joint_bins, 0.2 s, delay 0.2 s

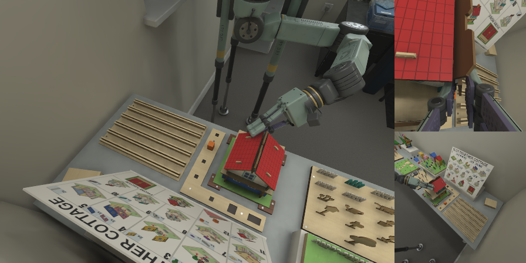R joints -107 87 79 118 51 52 -20, 658 171 161, 62 -60 -51, 0 -65 76, 13. Torso joints 611. Base. Camera 1004 153 621, -50 -24 -83, -43 90 -1

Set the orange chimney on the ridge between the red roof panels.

120 127 127 134 126 131 129 28 128 128 128 128
